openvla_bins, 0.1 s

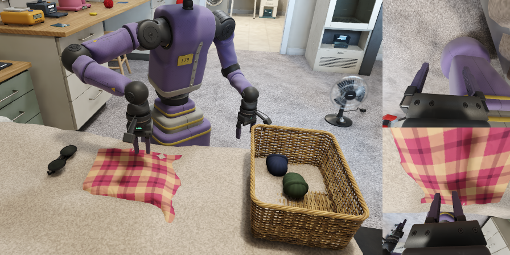R -144 64 863, 1 87 49, -100 1 0, 22. L 228 24 1237, -2 86 51, -82 28 -50, 68. Camera 1148, 2 -86 -51

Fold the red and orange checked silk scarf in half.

121 130 131 130 127 130 83 128 128 128 128 128 128 255
